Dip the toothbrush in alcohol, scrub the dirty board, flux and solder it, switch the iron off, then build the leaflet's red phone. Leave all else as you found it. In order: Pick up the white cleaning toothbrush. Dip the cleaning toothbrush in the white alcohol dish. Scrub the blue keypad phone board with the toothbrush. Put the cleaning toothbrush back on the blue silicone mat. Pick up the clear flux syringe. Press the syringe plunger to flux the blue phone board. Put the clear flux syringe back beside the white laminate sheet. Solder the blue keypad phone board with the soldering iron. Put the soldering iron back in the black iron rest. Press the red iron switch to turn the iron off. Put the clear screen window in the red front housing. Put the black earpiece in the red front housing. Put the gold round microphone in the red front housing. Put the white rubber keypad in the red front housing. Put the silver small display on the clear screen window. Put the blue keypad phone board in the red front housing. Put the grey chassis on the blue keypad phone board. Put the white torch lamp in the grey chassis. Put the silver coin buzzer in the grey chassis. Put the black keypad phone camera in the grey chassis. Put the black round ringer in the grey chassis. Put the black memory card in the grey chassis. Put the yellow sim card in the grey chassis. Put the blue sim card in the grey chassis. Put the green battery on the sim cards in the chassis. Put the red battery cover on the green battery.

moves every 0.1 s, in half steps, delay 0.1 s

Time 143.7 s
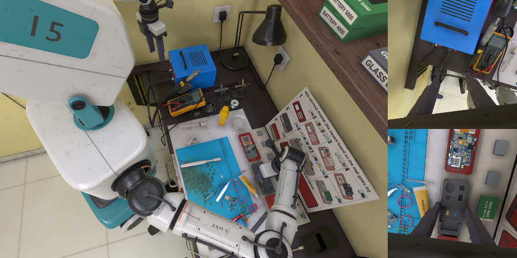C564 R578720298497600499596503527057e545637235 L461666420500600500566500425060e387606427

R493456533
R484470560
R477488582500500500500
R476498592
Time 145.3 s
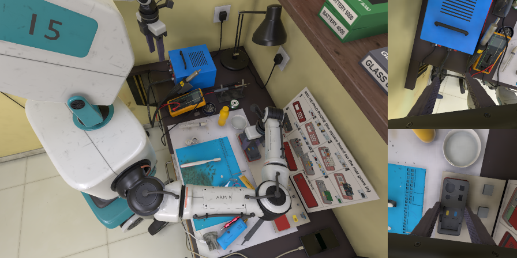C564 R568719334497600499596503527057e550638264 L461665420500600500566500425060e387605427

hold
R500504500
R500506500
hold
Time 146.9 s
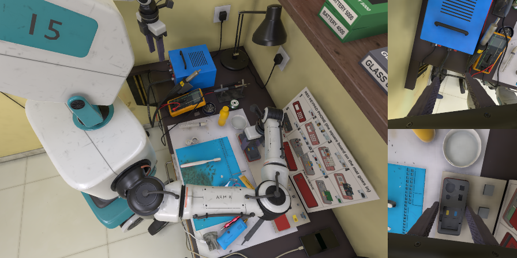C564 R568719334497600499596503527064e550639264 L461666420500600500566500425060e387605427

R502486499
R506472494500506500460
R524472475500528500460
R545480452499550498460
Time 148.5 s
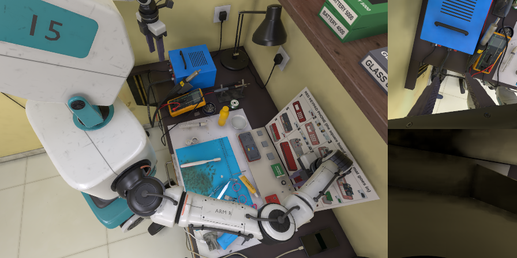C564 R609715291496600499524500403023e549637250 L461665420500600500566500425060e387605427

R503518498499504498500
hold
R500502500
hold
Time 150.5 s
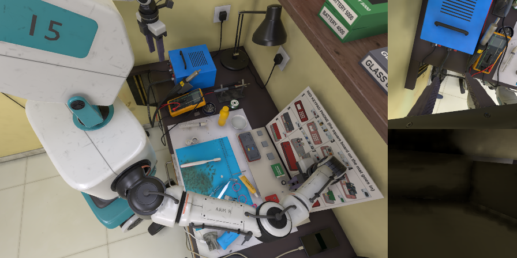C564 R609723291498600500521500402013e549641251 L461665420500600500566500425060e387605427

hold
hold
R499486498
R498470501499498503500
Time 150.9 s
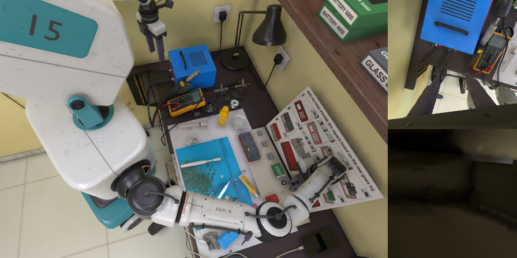C564 R609723290497600499521500402013e549641251 L461666420500600500566500425060e387605427

R495454510500486500500
R488450518500468500500
R477466527500448500500
R468488539500432500500e498488497
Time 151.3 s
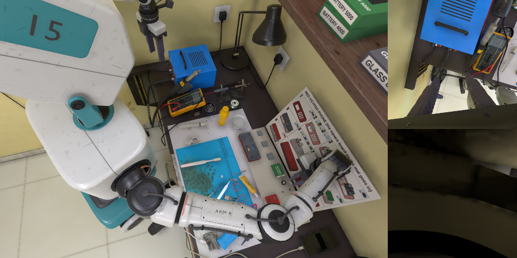C564 R608714293498600499537500407013e549637250 L461665420500600500566500425060e387605427

R464498544500424500500e501490502
R464500544502422499500
R463498543502422499500
R466496543503422501500
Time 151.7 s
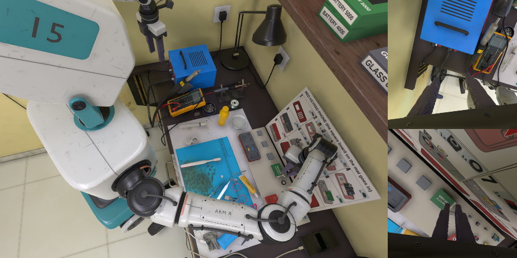C564 R600713302499600498582500442013e549636249 L461666420500600500566500425060e387606427

R465500542501424502500
R464500544503424501500
R463498546502422499500e501494509
R463498543502422499500e502492511
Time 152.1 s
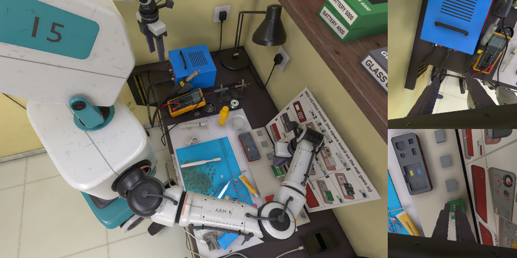C564 R592713312500600500600500497013e549636251 L461666420500600500566500425060e387606427

R463498543503424501500
R463500543501424502500
R464498544501422502500
R464498544501422502500
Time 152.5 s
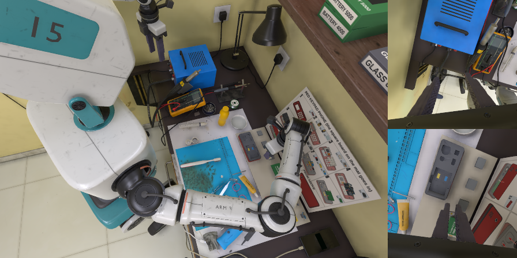C564 R584712321500600500585500553013e550636254 L461665420500600500566500425060e387606427

R463498543501422502500e503494527
R463500543501424502500
R463498543501424502500
R463500543501422502500
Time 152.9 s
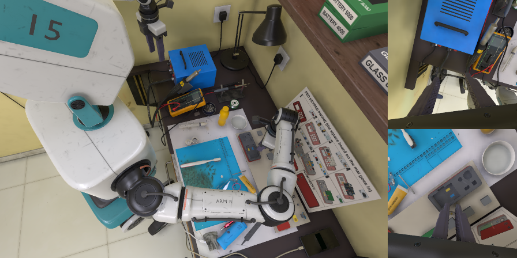C564 R576712331498600500541500591013e550635260 L461665420500600500566500425060e387605427

R465498542501422502500
R466500539501426502500
R471512533501442502500
R481526522501460502500e499504520
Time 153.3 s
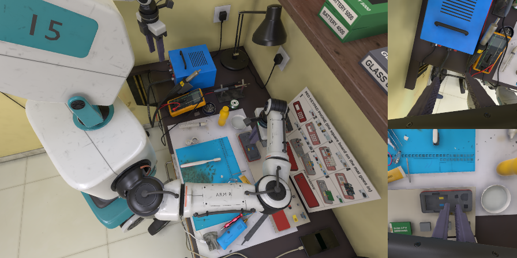C564 R568712339497600500486500599013e551636267 L461666420500600500566500425060e387605427

R490528511500480500500
R498522504
R499514498
hold
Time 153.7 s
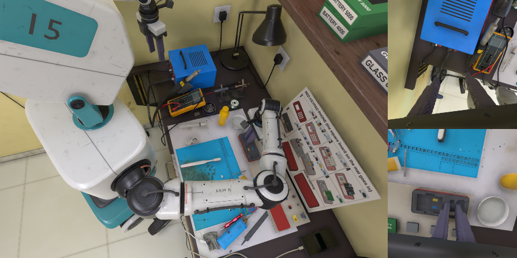C564 R566718342497600499473500596013e550638270 L461666420500600500566500425060e387605427

hold
R503498501
hold
hold
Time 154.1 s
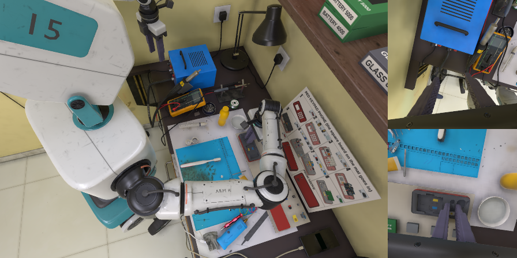C564 R566718341497600499473500596013e550638270 L461666420500600500566500425060e387605427

R500500500500498500500
hold
hold
R500502500
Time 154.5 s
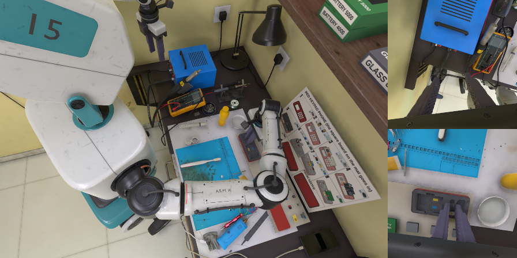C564 R566718342497600499472500596013e550638270 L461666420500600500566500425060e387605427

R500504500
hold
R500502500500500500514
R500500500500500500505
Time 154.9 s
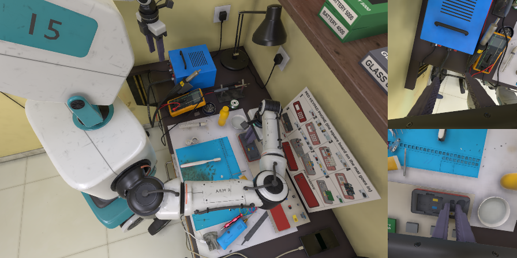C564 R566718342497600499472500596013e550638270 L461665420500600500566500425060e387605427

hold
hold
R500500500
hold
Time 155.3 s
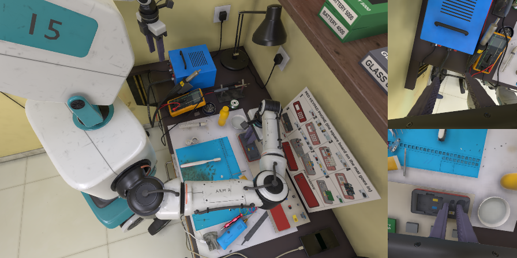C564 R566718342497600499472500596018e550638270 L461666420500600500566500425060e387605427

hold
hold
hold
hold
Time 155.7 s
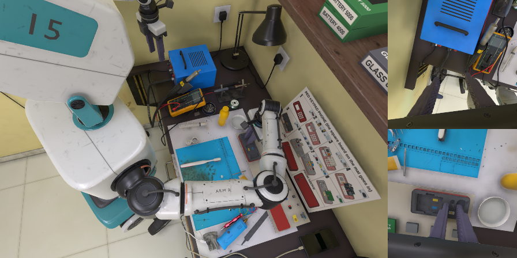C564 R566718342497600499472500596018e550638270 L461666420500600500566500425060e387605427

R502488499500502500500
R505478492500506500500
R517476468500522500500
R530484440499542498500
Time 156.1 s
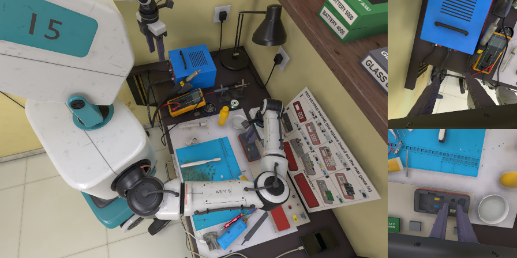C564 R567715340497600499476500597018e550637269 L461666420500600500566500425060e387605427

R541492423499554498500
R544498417500558500500
R543500412498560501500
R543500412497560499500e491494442
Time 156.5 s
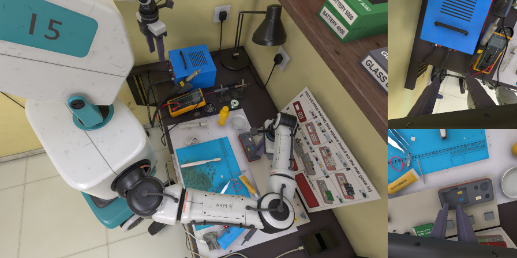C564 R576713323498600500517500599018e550637256 L461666420500600500566500425060e387605427

R543500412497560499500e488490441
R545500411497560499500e486492445
R545500411497560499500
R546500413497560499500
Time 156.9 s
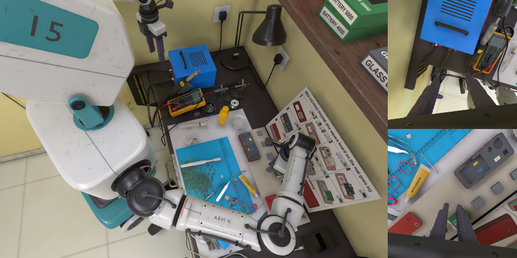C564 R586713304498600500559502581018e548635243 L461666420500600500566500425060e387606427

R543502412497560499500
R544500414498560501500
R542502418498556501500
R537506428497550499500
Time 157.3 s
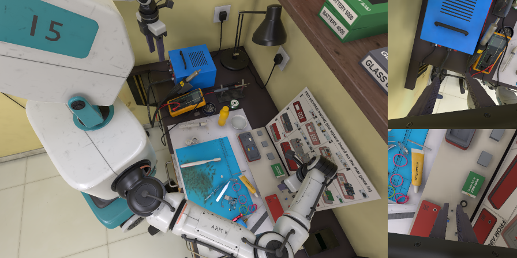C564 R596713285497600500589503546018e545636234 L461665420500600500566500425060e387605427

R523514454497532499500
R510520479497514499500
R503516493
R500506500500500500500
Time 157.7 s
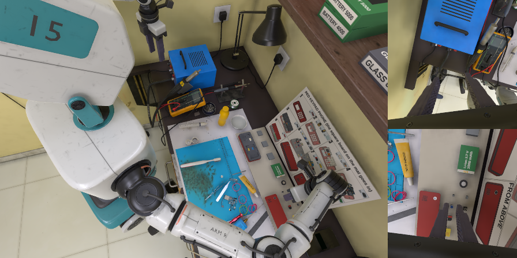C564 R600717277497600499596503527018e543637232 L461666420500600500566500425060e387605427

hold
hold
R499510498
R497518499
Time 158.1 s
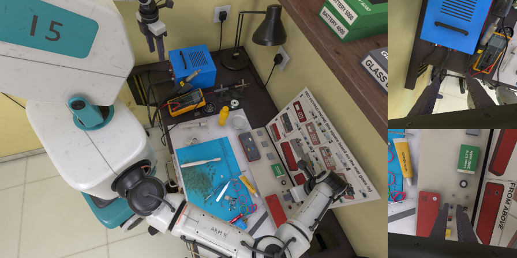C564 R600717277497600499596503527018e544637232 L461666420500600500566500425060e387605427

R497522499
R498518501
R500510500
hold
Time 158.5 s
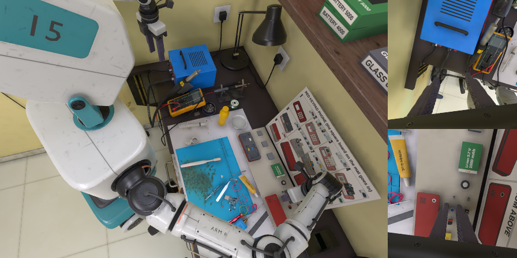C564 R599721277497600499596503527018e544638232 L461666420500600500566500425060e387605427

hold
R500500500500500500490
hold
hold
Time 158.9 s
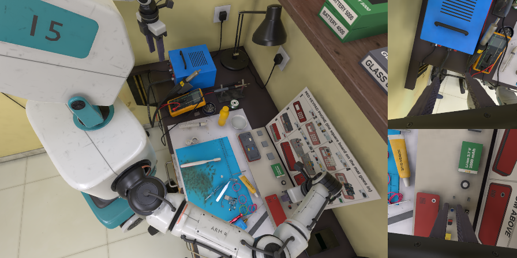C564 R600721277497600499596503527018e544638232 L461666420500600500566500425060e387605427

hold
hold
hold
R500500500500500500497
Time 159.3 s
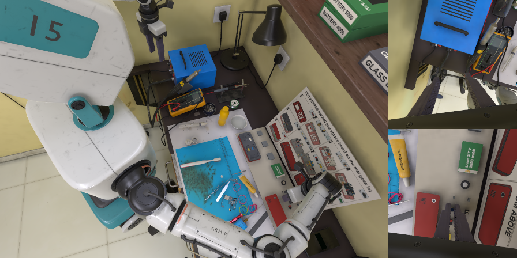C564 R600721277497600499596503527009e544638232 L461666420500600500566500425060e387605427

R500500500500500500506
hold
hold
hold
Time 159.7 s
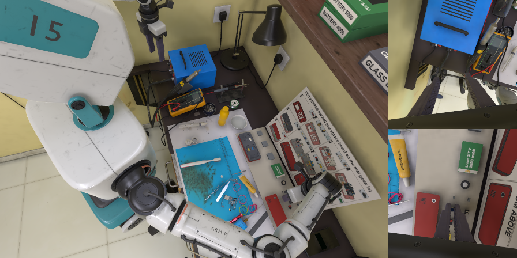C564 R600721277497600499596503527009e544638232 L461666420500600500566500425060e387605427

hold
hold
hold
R500484500e498490497
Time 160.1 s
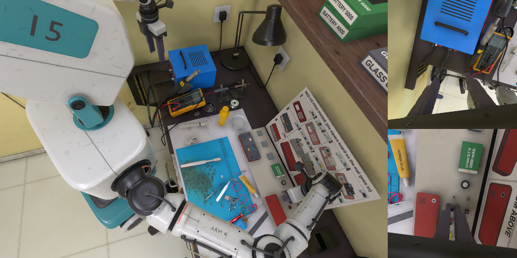C564 R600721277497600499596503527009e544638232 L461666420500600500566500425060e387605427

R499470506500504500500e497484495
R486462526499518498500
R472464552499536498500
R461476575499552498500
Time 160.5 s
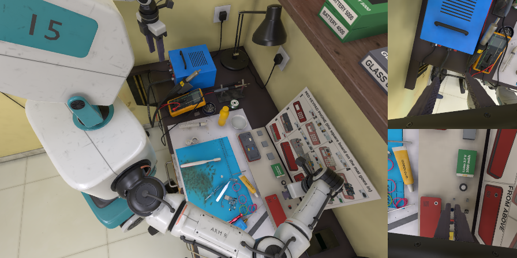C564 R598715280498600499598502518009e543636232 L461666420500600500566500425060e387605427

R449490590498564501500
R446498597498568501500
R446498597500568500500e518498546
R445498595500570500500e517492549
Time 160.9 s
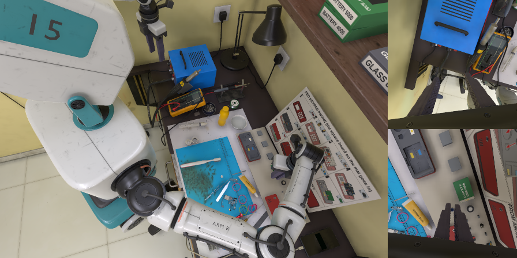C564 R587713300498600499596501471009e546636238 L461666420500600500566500425060e387605427

R447498594500570500500
R448498596498568501500
R446498597498568501500
R445498595498570501500
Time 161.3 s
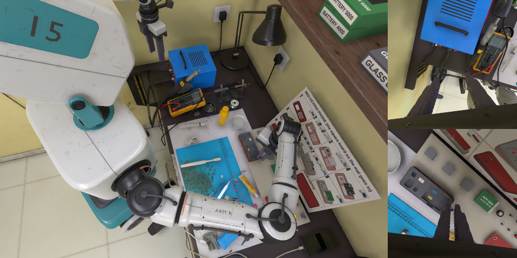C564 R575712321498600499569501428009e549635250 L461665420500600500566500425060e387605427

R447498591500568500500
R458510572500552500500e502502558
R473524546500534500500e500504540
R486528523501518502500
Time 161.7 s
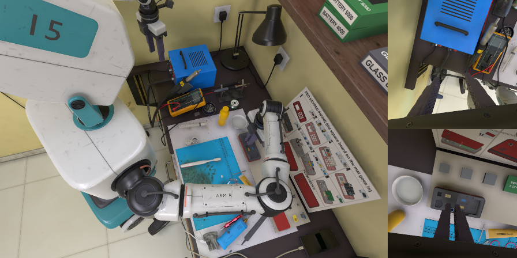C564 R565714338497600498532499405009e551636265 L461665420500600500566500425060e387605427

R495524508
R500514500
hold
hold
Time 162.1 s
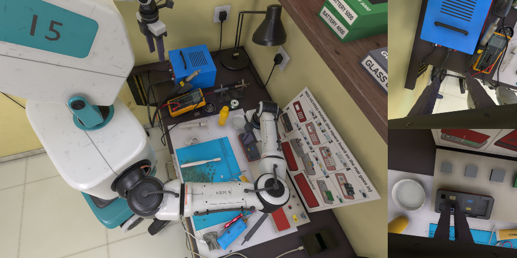C564 R564718340497600499527500404009e550638268 L461666420500600500566500425060e387605427

hold
hold
R500502500
hold
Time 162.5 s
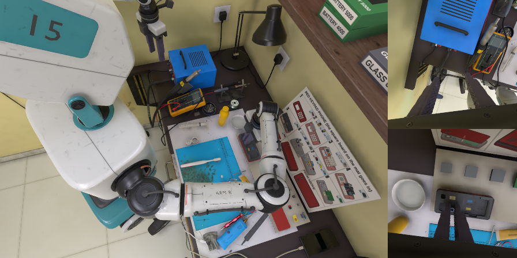C564 R564718340497600499527500404009e550638268 L461665420500600500566500425060e387605427

R500500500500500500515
R500500500500500500505
hold
hold
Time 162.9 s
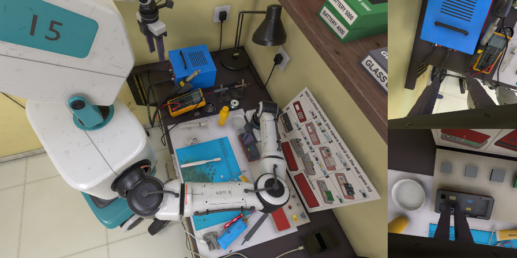C564 R564718340497600499527500404009e550638268 L461666420500600500566500425060e387605427

hold
hold
hold
hold
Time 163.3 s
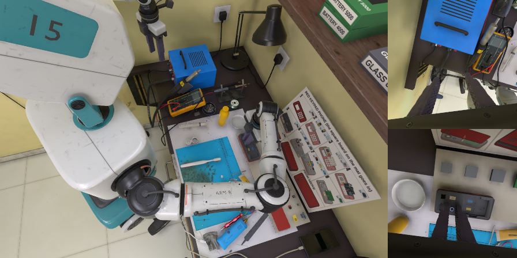C564 R564718340497600499527500404014e550638268 L461666420500600500566500425060e387605427

hold
hold
R503488498
R509476492500500500505
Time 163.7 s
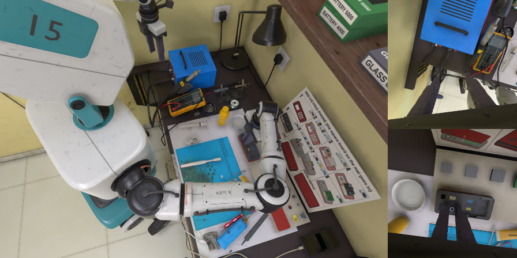C564 R564718340497600499527500404014e550638268 L461666420500600500566500425060e387605427

R524476468
R541484442
R552494426
R557498418
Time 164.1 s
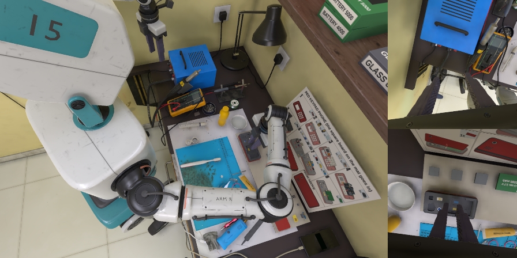C564 R570713331497600499527500404019e551636262 L461666420500600500566500425060e387605427

R558500417e494492447
R558500417
R558500417499502498500
R558502417
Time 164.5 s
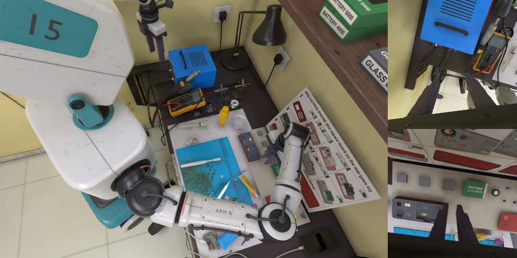C564 R583713313497600499527500404019e549635250 L461665420500600500566500425060e387605427

R558500417
R558500417
R557500418
R558500420e494498483
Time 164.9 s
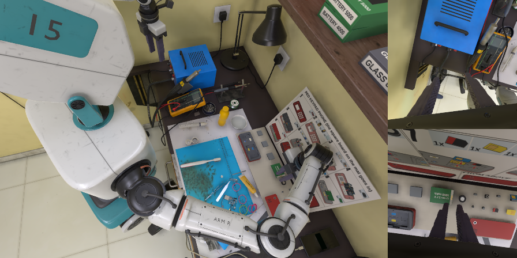C564 R596713295497600499527500404019e547636242 L461666420500600500566500425060e387605427

R556502421e495498489
R550506430e502498499
R530514454
R514520481
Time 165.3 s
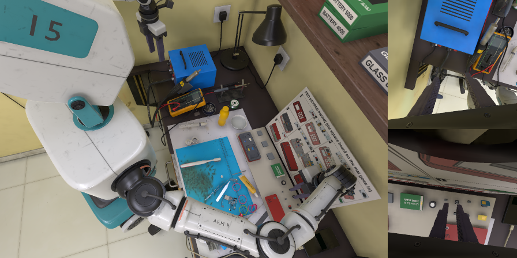C564 R607715279497600499526500404019e547636240 L461666420500600500566500425060e387605427

R504516495
hold
hold
R498510501
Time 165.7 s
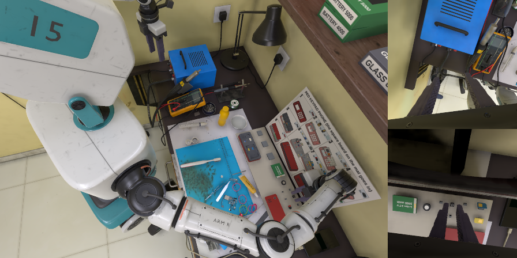C564 R608717278497600499526500404019e547637240 L461665420500600500566500425060e387605427

R498518501
R498522501
R500518500
R500510500
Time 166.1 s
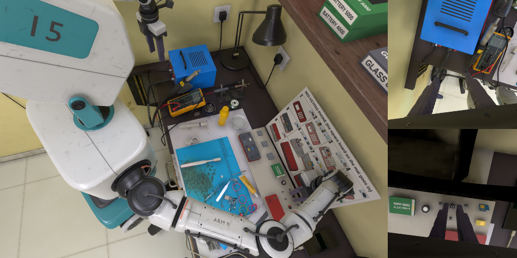C564 R608721278497600499526500404019e547638240 L461666420500600500566500425060e387605427

hold
hold
R500500500500498500489
hold
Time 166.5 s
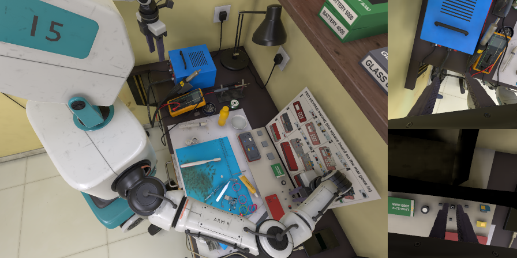C564 R608721278497600499527500404019e547639240 L461666420500600500566500425060e387605427

hold
hold
hold
hold
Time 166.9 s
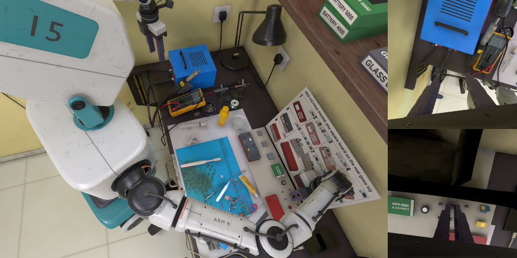C564 R608721278497600499527500404009e547639240 L461666420500600500566500425060e387605427

hold
hold
R500484500
R498470504
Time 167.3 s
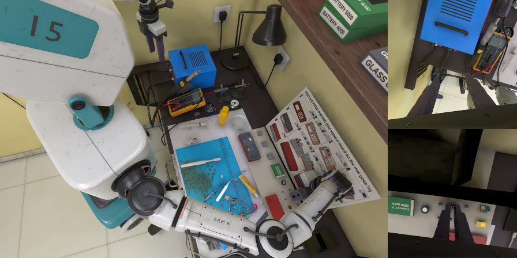C564 R608721278497600499527500404009e547639240 L461666420500600500566500425060e387605427

R489462524
R475464547
R460476571
R451490586
